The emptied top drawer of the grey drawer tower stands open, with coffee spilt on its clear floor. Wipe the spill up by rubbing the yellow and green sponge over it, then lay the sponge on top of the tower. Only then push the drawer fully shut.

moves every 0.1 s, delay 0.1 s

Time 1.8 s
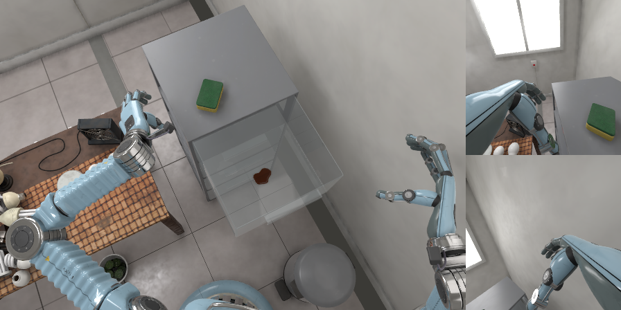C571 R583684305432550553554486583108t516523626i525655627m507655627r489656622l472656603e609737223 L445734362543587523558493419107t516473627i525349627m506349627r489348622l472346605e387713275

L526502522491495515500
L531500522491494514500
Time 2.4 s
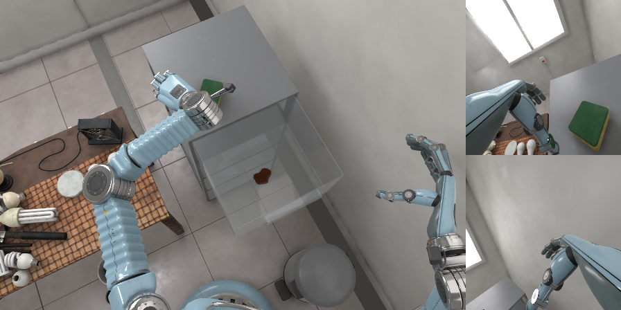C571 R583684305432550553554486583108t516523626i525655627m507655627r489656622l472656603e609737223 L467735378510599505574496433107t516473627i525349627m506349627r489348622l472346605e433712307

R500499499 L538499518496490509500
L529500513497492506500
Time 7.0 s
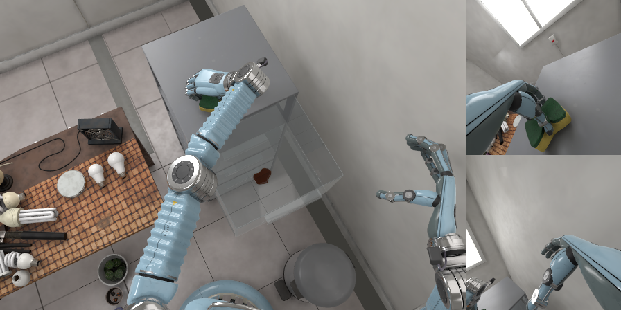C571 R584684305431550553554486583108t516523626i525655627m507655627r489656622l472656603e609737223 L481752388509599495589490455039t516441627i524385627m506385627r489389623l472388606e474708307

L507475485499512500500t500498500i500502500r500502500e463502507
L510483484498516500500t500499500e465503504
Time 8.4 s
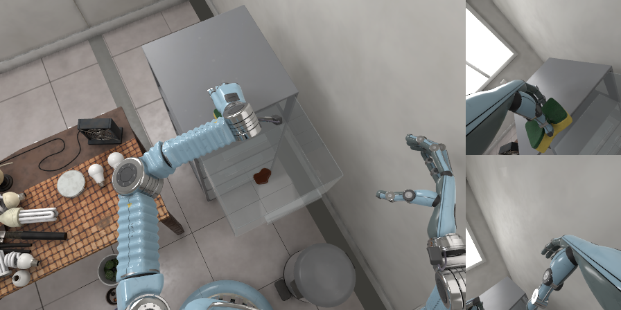C571 R583684305431550553554486583108t516523626i525655627m507655627r489656622l472656603e609737223 L500742367499599486516486402042t516444628i525384628m506385627r489390623l472388606e439715308

L513500487499518500500
L513500487499518500500
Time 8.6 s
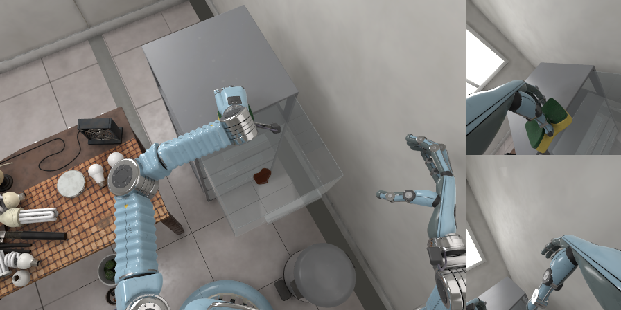C571 R583684305431550553554486583108t516523626i525655627m507655627r489656622l472656603e609737223 L502742364497599486502486401042t516444628i525384628m506386627r489390623l472388606e437716308

L513500487499518499500
L513501487499518499500t500497500
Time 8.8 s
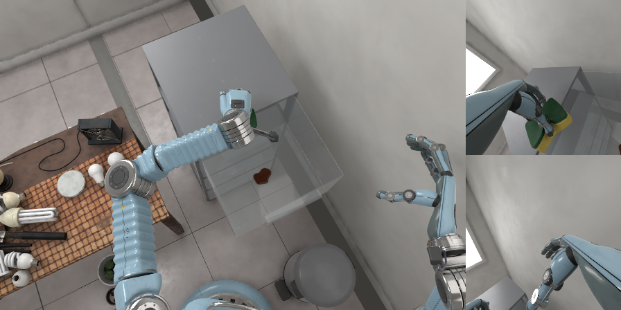C571 R583684305431550553554486583108t516523626i525655627m507655627r489656622l472656603e609737223 L505742362496599485492485401042t516444628i525384628m506386627r489390623l472388606e436716307

L513502487499518500500
L513504487498518500500
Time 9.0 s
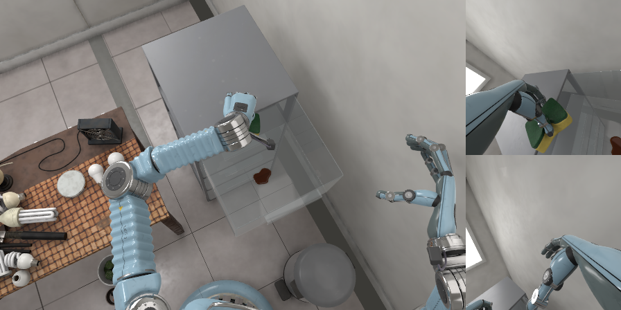C571 R583684305431550553554486583108t516523626i525655627m507655627r489656622l472656603e609737223 L508742359493599486475484405042t516444628i525384628m506386627r489390623l472388606e433717307

L513505487498518500500
L513506487499518500500
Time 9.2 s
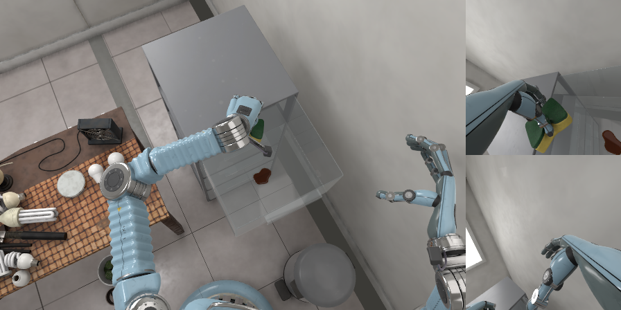C571 R583684305431550553554486583108t516523626i525655627m507655627r489656622l472656603e609737223 L511744356491599485461483409042t516444628i525384628m506386627r489390623l472388606e432718306

L513508487499518499500
L513511486499517499500
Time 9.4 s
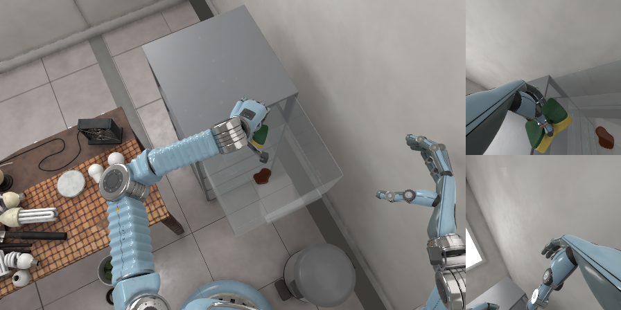C571 R583684305431550553554486583108t516523626i525655627m507655627r489656622l472656603e609737223 L514745353489598486449483416042t516444628i525384628m506386627r489390623l472388606e431720306

L513512486499517500500
L513515486499518500500
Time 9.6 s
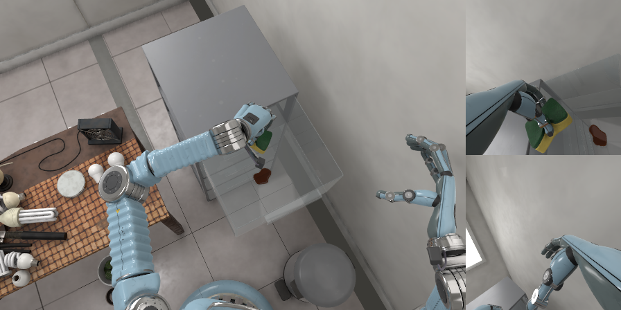C571 R583684305431550553554486583108t516523626i525655627m507655627r489656622l472656603e609737223 L517748350487598487438482423042t516444628i525384628m506386628r489390623l472388606e431721305

L513518486499518499500
L512520486499518499500e498508498
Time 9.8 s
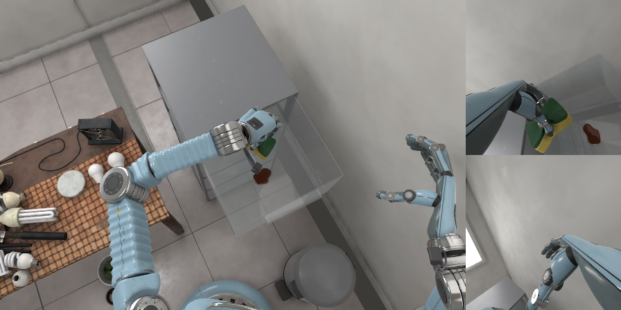C571 R583684305431550553554486583108t516523626i525655627m507655627r489656622l472656603e609737223 L520752347486598488428482433042t516444628i525384628m506386628r489390623l472388606e431724305

L512519486499517500500
L510517488499514500500
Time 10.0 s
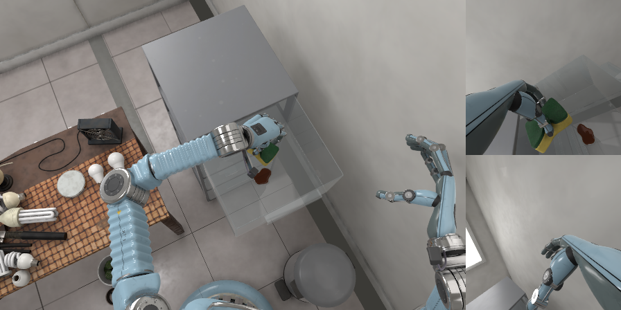C571 R583684305431550553554486583108t516523626i525655627m507655627r489656622l472656603e609737223 L522756344485598490421481441042t516444628i525384628m506386628r489390623l472388606e430724305

L507513492499511499500
L504507495500506499500
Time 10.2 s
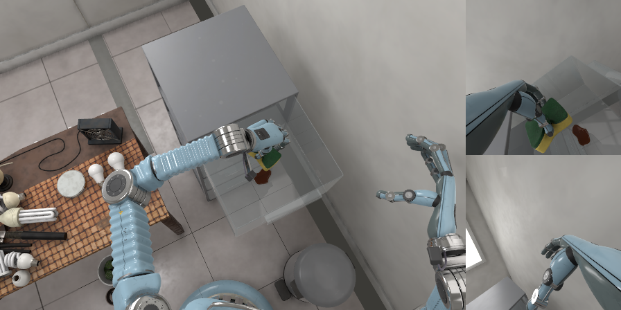C571 R583684305431550553554486583108t516523626i525655627m507655627r489656622l472656603e609737223 L524760342483598491415481451042t516444628i525384628m506386628r489390623l472388606e431727304

L502502497500502500500
L500501499
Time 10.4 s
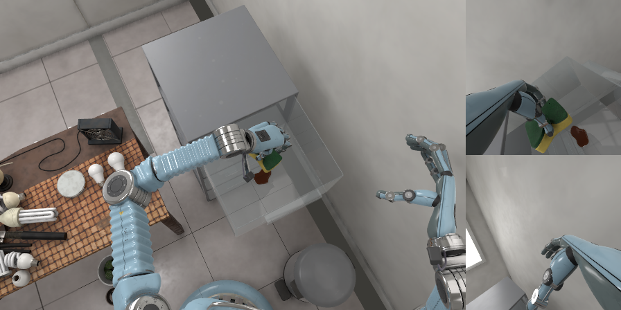C571 R583684305431550553554486583108t516523626i525655627m507655627r489656622l472656603e609737223 L525760341484598491414481453042t516444628i525384628m506386628r489390623l472388606e431727304

hold
hold
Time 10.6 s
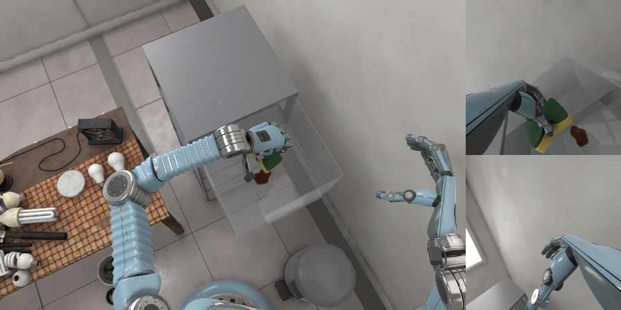C571 R583684305431550553554486583108t516523626i525655627m507655627r489656622l472656603e609737223 L525761341483598491414481453042t516444628i525384628m506386628r489390623l472388606e431727304

L499501500
L497509497
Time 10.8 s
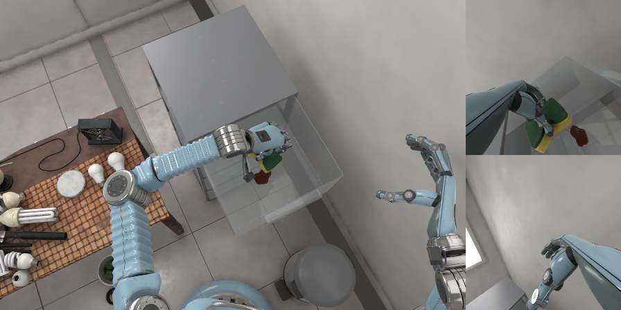C571 R583684305431550553554486583108t516523626i525655627m507655627r489656622l472656603e609737223 L525761341483598491414481453042t516444628i525384628m506386627r489390623l472388606e431728304

L494519494499500501500
L491530491499500502500
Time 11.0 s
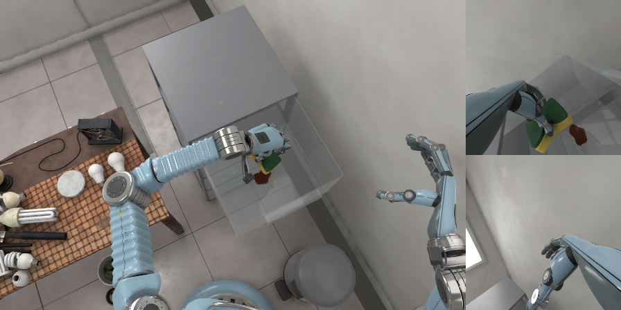C571 R583684305431550553554486583108t516523626i525655627m507655627r489656622l472656603e609737223 L523765340483598490414480453042t516444628i525384628m506386628r489390623l472388606e430730303

L489538489499500503500
L488542488498500503500
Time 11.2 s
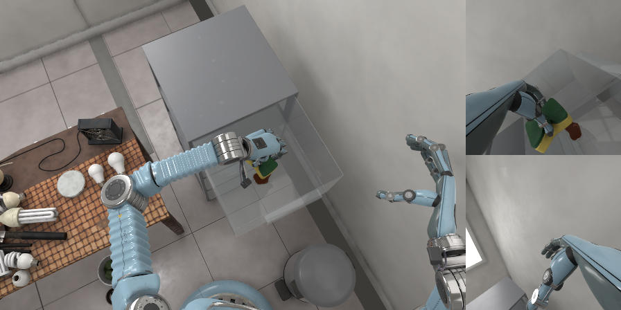C571 R583684305431550553554486583108t516523626i525655627m507655627r489656622l472656603e609737223 L521773338480597490415478453042t516444628i525384628m506386628r489390623l472388606e427733301

L488542488498500503500
L488541488498500503500
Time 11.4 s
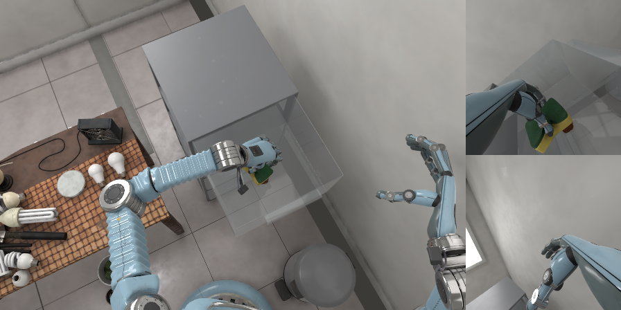C571 R583684305431550553554486583108t516523626i525655627m507655627r489656622l472656603e609737223 L519780336479597488415476453042t516444628i525384628m506386628r489390623l472388606e426735300

L490537490499500502500
L492530492499500502500
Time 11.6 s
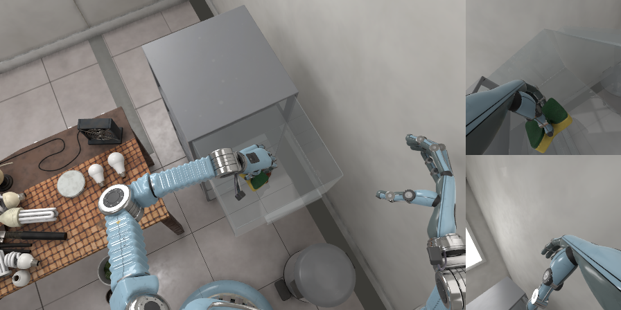C571 R583684305431550553554486583108t516523626i525655627m507655627r489656622l472656603e609737223 L516789333477596487416473454042t516444628i525384628m506386628r489390623l472388606e424739297

L494525494
L496523497
